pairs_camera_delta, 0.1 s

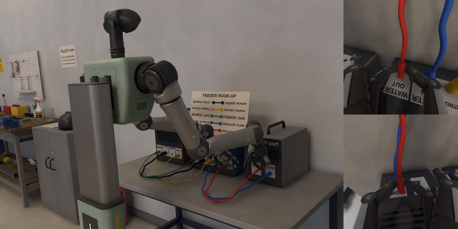R 451 265 1673, 26 85 45, -73 -13 67, 13, tips 0 -17 145, 23 77 146, 0 14 146, -23 77 146. L 302 290 1880, 46 85 24, -68 17 71, 12, tips 0 17 144, 23 -88 140, 0 -12 146, -23 -77 145. Base. Camera 680, -7 -99 -16

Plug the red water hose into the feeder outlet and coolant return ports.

R: position x=+1 y=+1 z=+1 rotation rx=-0.1 ry=+0.0 rz=+0.1 grip=-13 thumb thumb_x=+0 thumb_y=+11 thumb_z=-4 index index_x=+0 index_y=+0 index_z=+0 middle middle_x=+0 middle_y=-18 middle_z=-8 ring ring_x=+0 ring_y=+0 ring_z=+0 | L: position x=+8 y=-4 z=+8 rotation rx=+0.1 ry=-0.1 rz=-0.4 grip=-12 thumb thumb_x=+0 thumb_y=-25 thumb_z=-13 index index_x=+0 index_y=+0 index_z=+0 middle middle_x=+0 middle_y=+37 middle_z=-24 ring ring_x=+0 ring_y=+0 ring_z=+0 | base forward=+0 left=+0 turn_left=+0.0
